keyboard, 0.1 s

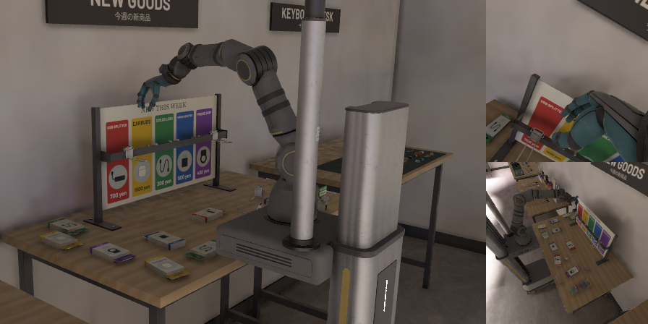R -296 242 1786, -30 94 -14, -72 -13 68, 29, tips 13 19 105, 18 61 106, 4 60 105. Base. Camera 622, 1 22 97, 100 -3 0

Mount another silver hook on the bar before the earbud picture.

> d16 r3 k1 e4 j2
